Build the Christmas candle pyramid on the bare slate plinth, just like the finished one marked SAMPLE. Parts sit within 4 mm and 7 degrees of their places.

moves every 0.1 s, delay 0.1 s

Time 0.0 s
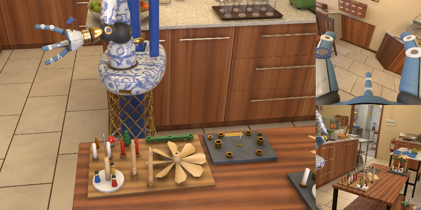C532 R387635567408507461464527589142t500418647i571541647m429541647e449573648

hold
Rt500506500i495497500m505497500
Rt500512500i490494500m510494500
Ri490494500m510494500
Rt500509499i491495499m509495499
Rt500506500i491495500m509495500
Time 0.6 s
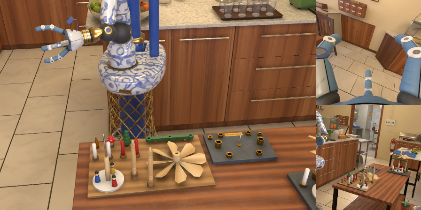C532 R387635567408507461464527589124t500429647i561535647m439535647e449573648

Rt500506500i490495500m510495500
Rt500506500i490494500m510494500
Rt500507500i490494500m510494500
Rt500507500i490494500m510494500
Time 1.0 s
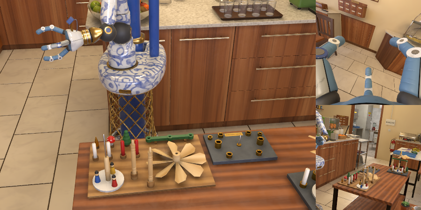C532 R387635567408507461464527589102t500437647i550529647m450529647e449573648

Rt500508500i490494500m510494500
Rt500508500i492495500m508495500
Rt500509500i496498500m504498500
Rt500509500i497498500m503498500
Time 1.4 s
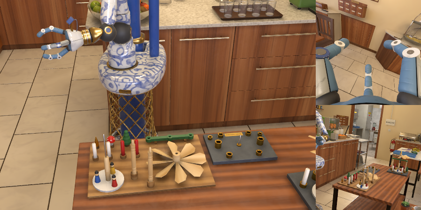C532 R387635567408507461464527589080t500447647i539523647m461523647e449573648

Rt500509500
Rt500505500
Rt500501500i498499500m502499500
Rt500505499i491495498m509495498
Rt500502500i500500499m500500499
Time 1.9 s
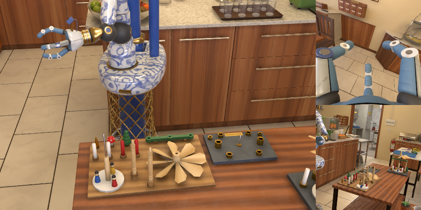C532 R387635567408507461464527589071t500455647i537521647m463521647e449573648

Ri501501500m499501500
hold
hold
hold
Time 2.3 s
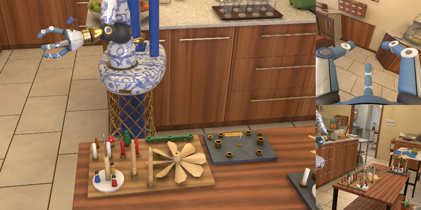C532 R387635567408507461464527589068t500458647i536521646m464521646e449573648

B501504500
B505514500
B510527500
B514539501
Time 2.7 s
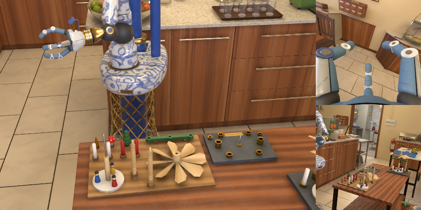C532 R390635566408507461464527589068t500457647i536521647m464521647e451573647

B517548501
B519554501
B520556501
B519555501
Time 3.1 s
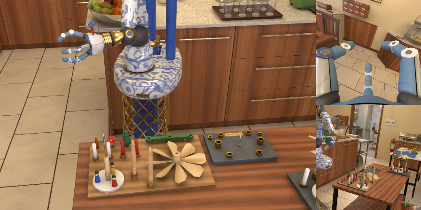C532 R411635556408507461464527589068t500457647i536521647m464521647e470573639

B517550501
B514541501
B511530501
B506517500
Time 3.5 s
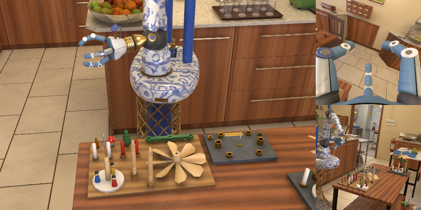C532 R432635547408507461464526589068t500457647i536521647m464521647e492573630

hold
hold
hold
hold
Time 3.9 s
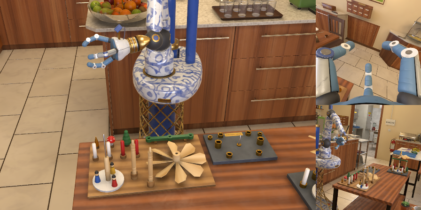C532 R434635547408507461464527589068t500457647i536521647m464521647e496573628

hold
hold
hold
R501503499500500498500
R502511496499498494500
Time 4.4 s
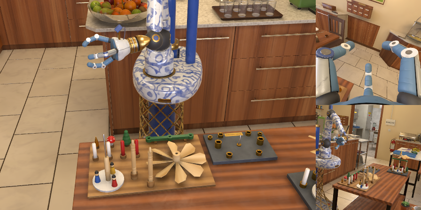C532 R434635546408507461464527589068t500457647i536521647m464521647e496573628

R505522492498496488500
R511533489498495481500
R518543487497494475500
R527550485496493469500
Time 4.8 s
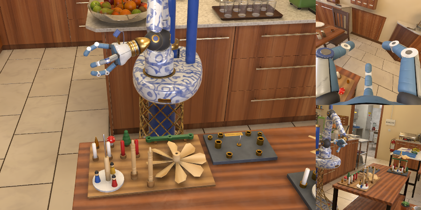C532 R437645543413522456465535587068t500457647i536521647m464521647e496573627

R537554484496493463500
R549553485495493458500
R559548486495494455500
R568539488495496453500
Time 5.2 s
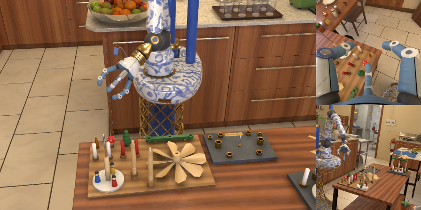C532 R453669536439558446480555581069t500457647i536521647m463521647e495573626

R573528490496497453500
R573516492496497454500
R570505494497497457500
R563496496498497461500
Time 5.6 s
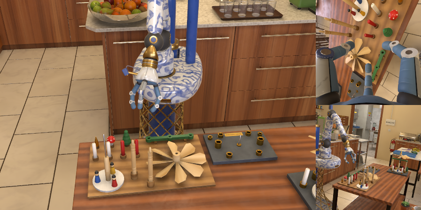C532 R485682532490580440518560578069t500457647i536521647m463521647e495573626

R553490498499497466500e495500498
R541487499499498473500e494500498
R529488500500498480500e497500499
R518492500500498487500
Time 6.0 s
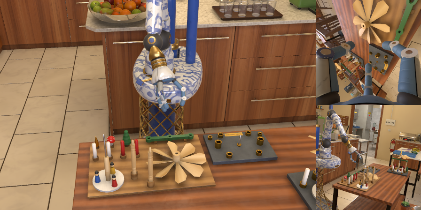C532 R510679531530574440542546578069t500457647i536521647m463521647e494573625

R508496500
hold
hold
hold
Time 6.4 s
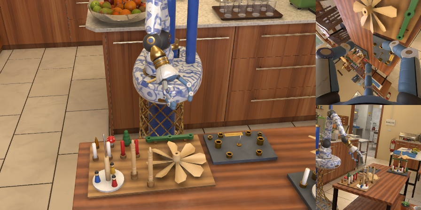C532 R515676532539570440546541579069t500457647i536521647m463521647e494573625

R499500499500501499500
R496499497501505498500
R489498492502512495500
R480497485504522490500
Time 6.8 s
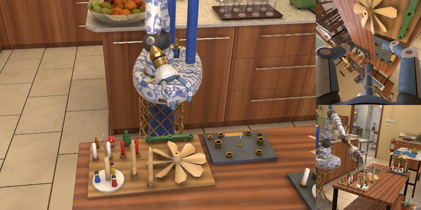C532 R514676531538570439551539576069t500457647i536521647m463521647e494573625

R470497480506532484500
R460497479507542479500
R452498481508551474500
R446501485508558468500
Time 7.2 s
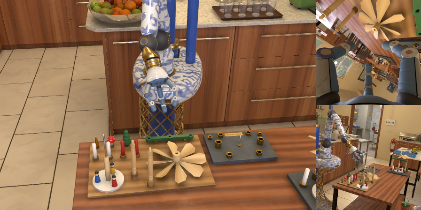C532 R499675522521568430591513540069t500457647i536521647m463521647e493574622

R442504491508563463500
R441508499507568459500
R445512507506572456500
R453515514505573454500
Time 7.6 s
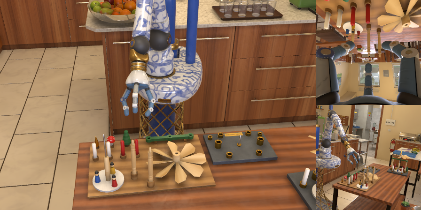C532 R474678519494573432575459449069t500457647i536521647m463521647e489575618

R464517519505572453500
R476516519504570453500
R488515517503568455500
R498512513503563457500
